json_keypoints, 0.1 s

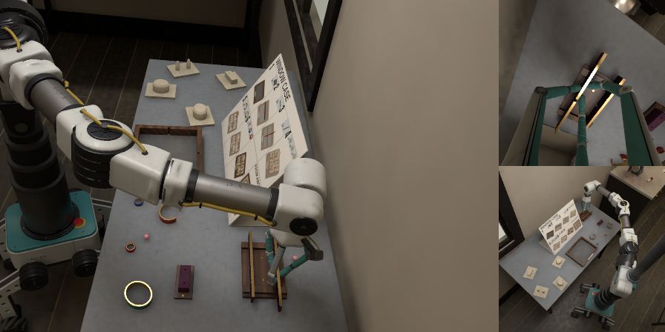R 496 -716 853, 0 0 -100, -93 36 0, 17, tips 0 -8 200, 16 9 200, -16 9 200. Base. Camera 124 -1174 1707, 36 64 -68, 92 -38 12
{"arm": {"points": [496.7, -716.1, 972.9, 513.7, -722.5, 852.8, 479.2, -709.2, 852.9], "thumb": [0.0, -8.0, 199.5], "index": [15.8, 9.3, 199.7], "middle": [-15.8, 9.3, 199.7]}, "base": [0.0, 0.0, 0.000]}

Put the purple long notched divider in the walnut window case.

{"arm": {"points": [495.4, -715.1, 989.9, 510.8, -720.8, 869.9, 480.2, -709.0, 869.9], "thumb": [0.0, -3.0, 198.5], "index": [14.8, 8.3, 199.7], "middle": [-14.8, 8.3, 199.7]}, "base": [0.0, 0.1, 0.000]}
